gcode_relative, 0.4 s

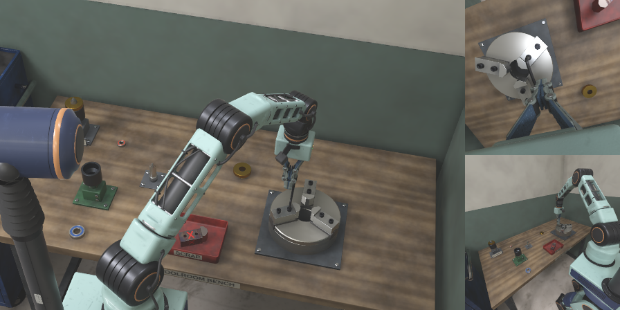R 552 -286 147, -1 1 -100, 6 100 1, 0. Base. Camera -752 -323 1592, 68 11 -72, 18 -98 3

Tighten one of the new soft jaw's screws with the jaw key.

G91 G1 X2.2 Y-26.9 Z-0.4
M100 (base) -0.1 0.3 0.0
